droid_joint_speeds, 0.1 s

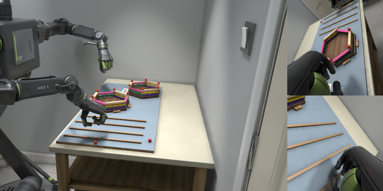R joints 63 57 -79 113 52 -52 33, 473 -175 58, 0 0 -100, 86 51 0, 9, tips 17 30 106, 18 64 108, 6 43 74, -10 40 66, -21 39 59. L joints 73 93 -81 111 117 -57 -52, 366 367 139, -1 -1 -100, -50 87 0, 8, tips 18 -31 106, 18 -64 108, 6 -43 74, -10 -40 66, -21 -39 59. Torso joints 432. Base. Camera 760 -1135 557, -9 94 -34, 99 11 5

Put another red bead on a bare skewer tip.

[-0.07, 0.20, -0.02, -0.41, 0.41, 0.40, -0.64, 0.91, 0.000, 0.000, 0.000, 0.000, 0.000, 0.000, 0.000, 0.000, 0.000, 0.000, 0.000, 0.000, 0.000, 0.000, 0.000, 0.00, 0.00, 0.00, 0.00, 0.00, 0.00, 0.00, 0.91, 0.000, 0.000, 0.000, 0.000, 0.000, 0.000, 0.000, 0.000, 0.000, 0.000, 0.000, 0.000, 0.000, 0.000, 0.000, 0.000, 0.000, 0.000, 0.00]
